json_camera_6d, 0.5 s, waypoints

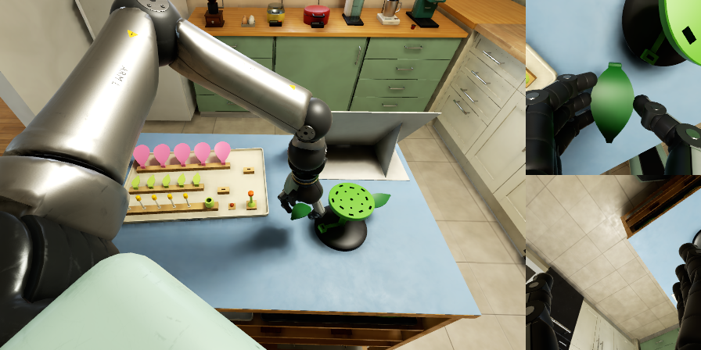R 539 117 210, 0 67 74, -83 -41 37, 126, tips 0 -75 145, 23 74 147, 0 74 147, -23 74 147. L 106 90 697, 8 59 80, 75 49 -44, 42, tips 0 30 145, 23 -25 146, 0 -30 147, -23 -26 146. Base. Head 34 48. Camera 716, 0 -67 -74
{"right": {"position": [0.539, 0.117, 0.210], "rotation": [-0.552, 0.618, -0.560, -0.834, -0.409, 0.371], "gripper": 0.126, "thumb": [0.000, -0.075, 0.145], "index": [0.023, 0.074, 0.147], "middle": [0.000, 0.074, 0.147], "ring": [-0.023, 0.074, 0.147]}, "left": {"position": [0.106, 0.090, 0.697], "rotation": [0.653, -0.641, 0.403, 0.753, 0.492, -0.437], "gripper": 0.042, "thumb": [0.000, 0.030, 0.145], "index": [0.023, -0.025, 0.146], "middle": [0.000, -0.030, 0.147], "ring": [-0.023, -0.026, 0.146]}, "base": [0.000, 0.000, 0.000], "head": [0.585, 0.833]}

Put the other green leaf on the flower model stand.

{"right": {"position": [0.539, 0.117, 0.210], "rotation": [-0.552, 0.619, -0.559, -0.834, -0.409, 0.371], "gripper": 0.126, "thumb": [0.000, -0.075, 0.145], "index": [0.023, 0.074, 0.147], "middle": [0.000, 0.074, 0.147], "ring": [-0.023, 0.074, 0.147]}, "left": {"position": [0.134, 0.128, 0.704], "rotation": [0.916, -0.372, 0.153, 0.383, 0.689, -0.616], "gripper": 0.028, "thumb": [0.000, 0.028, 0.145], "index": [0.023, -0.026, 0.146], "middle": [0.000, -0.027, 0.146], "ring": [-0.023, -0.027, 0.146]}, "base": [0.000, 0.000, 0.000], "head": [0.587, 0.833]}
